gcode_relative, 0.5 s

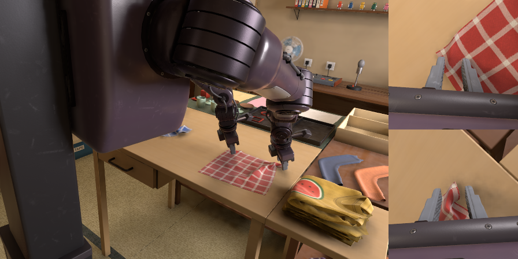R 720 -59 809, 50 7 -87, -50 -79 -36, 36. L 665 145 805, 43 7 -90, -52 -80 -32, 26. Base. Camera -213 -470 1332, 66 64 -39, 71 -70 6

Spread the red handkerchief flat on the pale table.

T1 G91 G1 X-1.7 Y-1.7 Z4.6 A0.1 B0.5 C0.0 S35.8
T2 G91 G1 X0.2 Y0.4 Z1.5
